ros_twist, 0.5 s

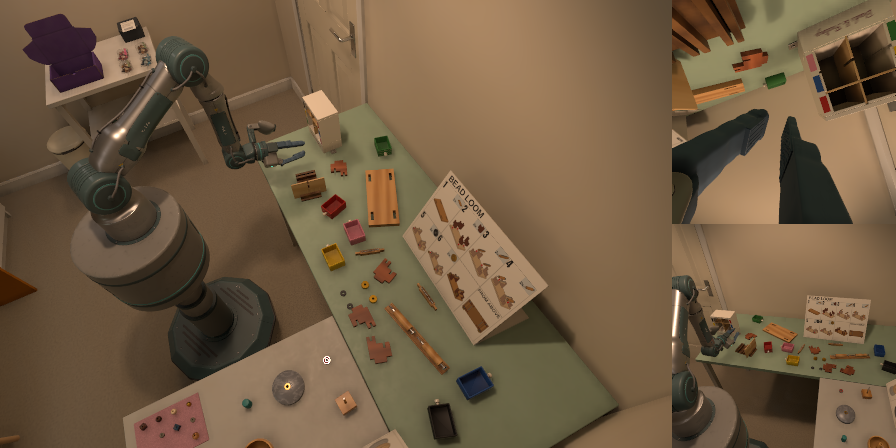R 629 -165 153, 84 -49 -25, 53 62 58, 21. Base. Camera -55 -995 1164, 39 41 -82, 61 -78 -10

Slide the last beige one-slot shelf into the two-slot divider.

twist: {linear: {x: -0.186, y: -0.073, z: -0.043}, angular: {x: -0.62, y: 0.77, z: 0.12}}
gripper: {position: 0.021}
cmd_vel: {linear: {x: 0.000, y: 0.000}, angular: {z: 0.000}}
